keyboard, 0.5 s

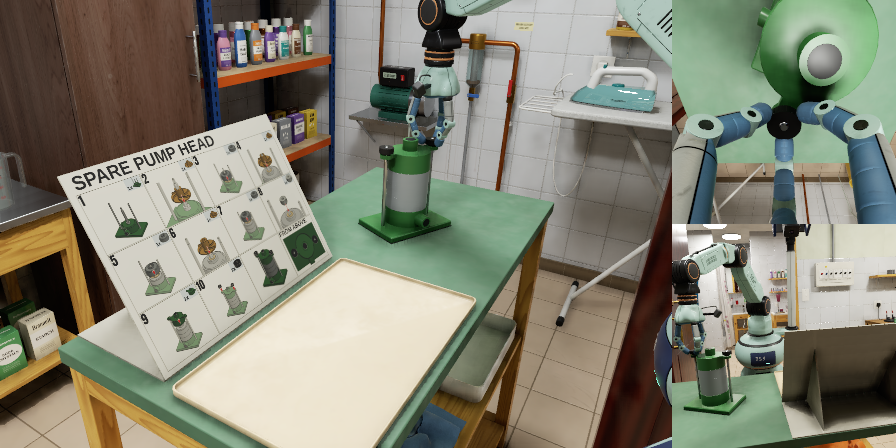R 209 305 1111, 0 100 -1, -46 1 89, 26, tips 0 -20 147, 19 11 147, -18 11 147. Base. Camera 1296, 0 42 91, 100 -1 0

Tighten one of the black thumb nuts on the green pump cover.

> a1 f1 e14 x18 thumb 0 18 -13 index -23 -12 -18 middle 22 -14 -19
